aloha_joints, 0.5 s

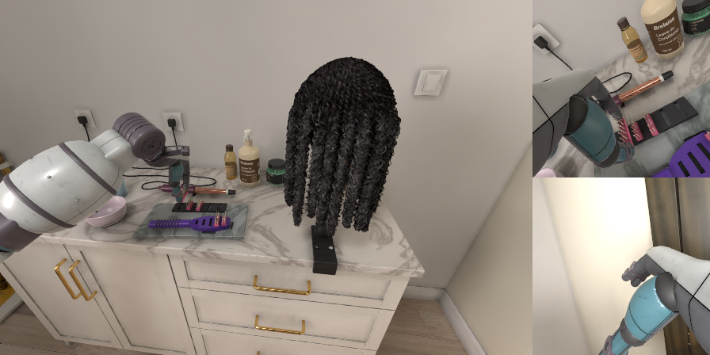R joints 11 82 90 137 54 -109 91, 437 -559 554, 80 -12 -58, 17 -89 43, 119, tips 21 -14 152, 30 130 154, 6 130 155. L joints 92 51 -43 99 47 -84 39, 850 338 99, 1 0 -100, -99 -11 -1, 26, tips 21 -27 153, 22 -92 155, 8 -54 81. Torso joints 306. Base. Head 6 29. Camera 261 9 483, 87 9 -48, 10 -100 0
[1.614, 0.882, -0.753, 1.734, 0.826, -1.465, 0.685, 0.21, 0.021, -0.027, 0.153, 0.022, -0.092, 0.155, 0.008, -0.054, 0.081, 0.192, 1.436, 1.579, 2.393, 0.946, -1.899, 1.592, 1.00, 0.021, -0.014, 0.152, 0.030, 0.130, 0.154, 0.006, 0.130, 0.155, 0.306, 0.000, 0.000, 0.000, 0.098, 0.498]

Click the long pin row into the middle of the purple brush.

[1.587, 0.811, -0.785, 1.929, 0.722, -1.637, 0.924, 0.09, 0.022, -0.040, 0.150, 0.023, -0.077, 0.152, 0.008, -0.055, 0.079, 0.193, 1.437, 1.580, 2.393, 0.946, -1.899, 1.592, 1.00, 0.021, -0.014, 0.152, 0.030, 0.130, 0.154, 0.006, 0.130, 0.155, 0.306, 0.000, 0.000, 0.000, 0.097, 0.498]
